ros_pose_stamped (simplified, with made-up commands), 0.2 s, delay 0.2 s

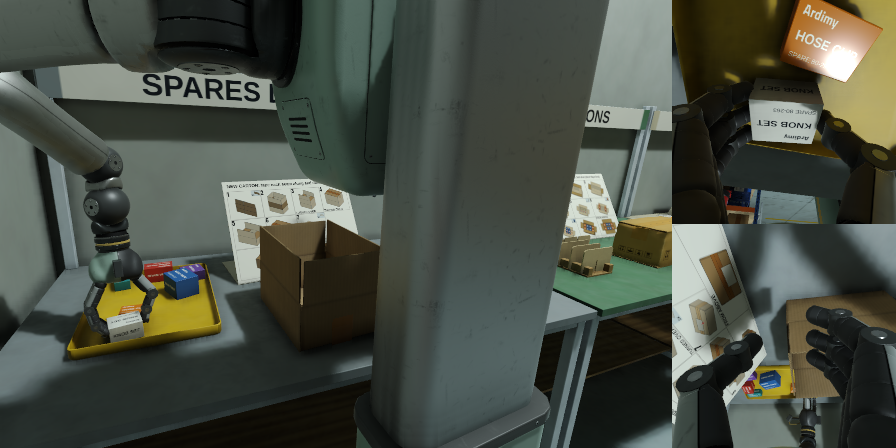R 472 -213 1095, 1 19 -98, -100 1 -1, 40, tips 0 -29 145, 23 28 147, 0 28 147, -23 28 147. L 404 375 858, -15 -3 -99, 14 -99 1, 53, tips 0 36 144, 23 -34 147, 0 -34 147, -23 -35 147. Base. Camera -376 304 1247, 86 -45 -25, -45 -89 3
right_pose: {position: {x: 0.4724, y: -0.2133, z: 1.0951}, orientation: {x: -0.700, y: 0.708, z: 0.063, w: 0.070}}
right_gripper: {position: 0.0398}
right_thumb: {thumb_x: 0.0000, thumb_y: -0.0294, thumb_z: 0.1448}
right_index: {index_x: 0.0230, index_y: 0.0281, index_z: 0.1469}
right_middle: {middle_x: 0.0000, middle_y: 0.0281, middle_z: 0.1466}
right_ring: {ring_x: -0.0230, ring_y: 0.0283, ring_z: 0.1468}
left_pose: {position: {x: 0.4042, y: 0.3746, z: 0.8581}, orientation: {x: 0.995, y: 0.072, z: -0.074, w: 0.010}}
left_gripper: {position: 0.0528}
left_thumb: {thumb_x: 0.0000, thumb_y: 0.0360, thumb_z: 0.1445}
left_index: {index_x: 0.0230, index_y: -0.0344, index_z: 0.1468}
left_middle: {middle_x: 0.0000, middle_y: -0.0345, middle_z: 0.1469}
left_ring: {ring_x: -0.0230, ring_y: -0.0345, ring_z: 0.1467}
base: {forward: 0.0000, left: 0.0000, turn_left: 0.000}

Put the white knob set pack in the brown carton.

right_gripper: {position: 0.0399}
right_thumb: {thumb_x: 0.0000, thumb_y: -0.0295, thumb_z: 0.1448}
right_index: {index_x: 0.0230, index_y: 0.0282, index_z: 0.1468}
right_middle: {middle_x: 0.0000, middle_y: 0.0282, middle_z: 0.1465}
right_ring: {ring_x: -0.0230, ring_y: 0.0284, ring_z: 0.1468}
left_pose: {position: {x: 0.4005, y: 0.3633, z: 0.9256}, orientation: {x: 0.995, y: 0.072, z: -0.074, w: 0.011}}
left_gripper: {position: 0.0378}
left_thumb: {thumb_x: 0.0000, thumb_y: 0.0048, thumb_z: 0.1348}
left_index: {index_x: 0.0230, index_y: -0.0158, index_z: 0.1428}
left_middle: {middle_x: 0.0000, middle_y: -0.0159, middle_z: 0.1429}
left_ring: {ring_x: -0.0230, ring_y: -0.0160, ring_z: 0.1428}
base: {forward: 0.0001, left: 0.0000, turn_left: 0.000}
